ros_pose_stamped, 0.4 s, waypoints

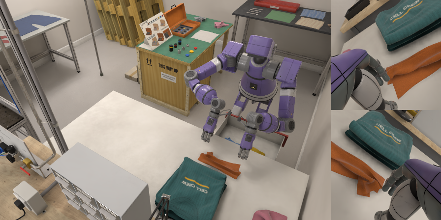R 563 -78 892, 0 0 -100, 100 1 0, 41, tips 15 19 124, 21 75 125, 4 75 125, -12 76 121. L 568 133 892, 0 0 -100, -99 -17 0, 41, tips 15 -19 125, 21 -75 125, 4 -75 125, -13 -76 121. Base. Camera 1580 289 2067, -62 -42 -67, -55 83 -2
right_pose: {position: {x: 0.5625, y: -0.0778, z: 0.8924}, orientation: {x: -0.703, y: -0.711, z: 0.000, w: 0.001}}
right_gripper: {position: 0.0413}
right_thumb: {thumb_x: 0.0145, thumb_y: 0.0189, thumb_z: 0.1243}
right_index: {index_x: 0.0209, index_y: 0.0751, index_z: 0.1253}
right_middle: {middle_x: 0.0039, middle_y: 0.0753, middle_z: 0.1254}
right_ring: {ring_x: -0.0123, ring_y: 0.0757, ring_z: 0.1214}
left_pose: {position: {x: 0.5684, y: 0.1327, z: 0.8922}, orientation: {x: 0.764, y: -0.646, z: 0.000, w: 0.001}}
left_gripper: {position: 0.0413}
left_thumb: {thumb_x: 0.0147, thumb_y: -0.0189, thumb_z: 0.1246}
left_index: {index_x: 0.0212, index_y: -0.0752, index_z: 0.1252}
left_middle: {middle_x: 0.0038, middle_y: -0.0751, middle_z: 0.1254}
left_ring: {ring_x: -0.0126, ring_y: -0.0756, ring_z: 0.1214}
base: {forward: 0.0000, left: 0.0000, turn_left: 0.000}

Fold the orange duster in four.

right_pose: {position: {x: 0.5714, y: -0.0696, z: 0.8860}, orientation: {x: -0.691, y: -0.723, z: 0.000, w: 0.001}}
right_gripper: {position: 0.0414}
right_thumb: {thumb_x: 0.0155, thumb_y: 0.0199, thumb_z: 0.1243}
right_middle: {middle_x: 0.0039, middle_y: 0.0754, middle_z: 0.1253}
right_ring: {ring_x: -0.0124, ring_y: 0.0747, ring_z: 0.1214}
left_pose: {position: {x: 0.5764, y: 0.1321, z: 0.8853}, orientation: {x: 0.762, y: -0.648, z: -0.001, w: 0.002}}
left_thumb: {thumb_x: 0.0148, thumb_y: -0.0187, thumb_z: 0.1246}
left_index: {index_x: 0.0211, index_y: -0.0753, index_z: 0.1252}
left_middle: {middle_x: 0.0038, middle_y: -0.0752, middle_z: 0.1254}
left_ring: {ring_x: -0.0126, ring_y: -0.0757, ring_z: 0.1214}
base: {forward: 0.0001, left: 0.0000, turn_left: 0.000}
